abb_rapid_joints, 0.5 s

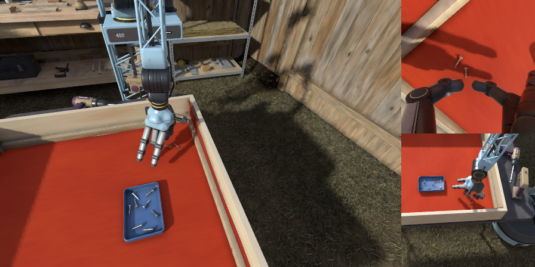R joints -13 50 -7 118 -159 -12 -154, 610 55 751, 2 -2 -100, 79 -61 3, 15, tips 0 -21 158, 30 125 157, 0 18 160, -30 125 157. Torso joints 537. Camera 1181 38 1337, -69 21 -70, 26 96 2
MoveAbsJ [-12.5,49.8,-7.2,118.3,-159.4,-11.8,-154.5], vmax, fine, tool0;
g_MoveTo 14.9;
Set_thumb [0.0,-20.5,157.8];
Set_index [30.3,124.8,156.8];
Set_middle [0.0,17.7,159.7];
Set_ring [-30.3,124.8,156.9];
Set_torso [537.4];

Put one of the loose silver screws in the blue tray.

MoveAbsJ [-12.8,51.1,-6.8,117.7,-159.1,-11.0,-154.2], vmax, fine, tool0;
Set_thumb [0.0,-20.7,157.7];
Set_index [30.3,126.0,156.3];
Set_middle [0.0,17.8,159.7];
Set_ring [-30.3,126.0,156.3];
